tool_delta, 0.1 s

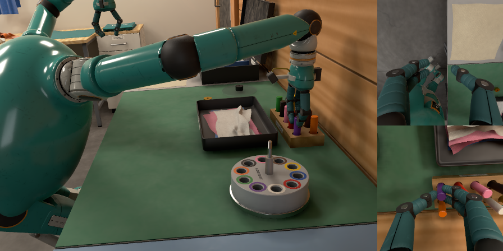R 257 361 815, -1 100 1, -4 -1 100, 7, tips 0 -13 145, 12 11 146, -12 12 146. L -348 201 1475, 0 100 1, 100 0 -7, 42, tips 0 30 146, 12 -29 147, -12 -29 146. Base. Camera 433, -3 40 92, 100 7 0

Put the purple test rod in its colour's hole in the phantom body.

R500500494500500500493t500511495i500492497m500490496 L500500500500500500501t500500500i500500500 B500500500
